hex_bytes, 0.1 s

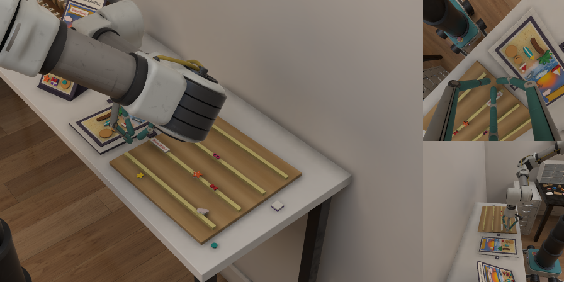R -177 875 1049, 0 100 0, 55 0 84, 14, tips 0 -14 199, 12 7 199, -11 6 198. Base. Camera 925, 0 65 76, 100 0 0

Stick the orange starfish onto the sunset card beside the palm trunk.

6D17D48038087FD757E40800800800800800800800800800800800800
